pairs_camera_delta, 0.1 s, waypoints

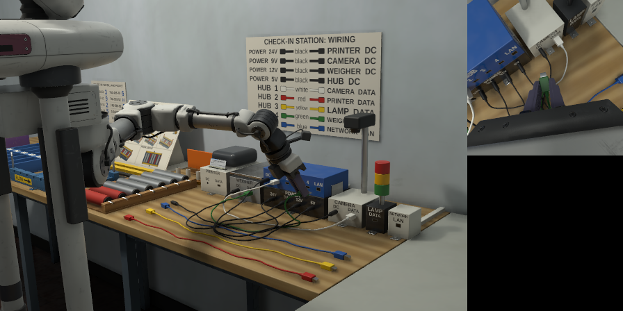R 186 96 1466, 49 78 38, 41 18 -90, 17. Base. Camera 523, -4 -98 -21

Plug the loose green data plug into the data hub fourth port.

position x=-14 y=-3 z=+47 rotation rx=-0.4 ry=-16.7 rz=-3.6 grip=-17 | base forward=+0 left=-1 turn_left=+0.0
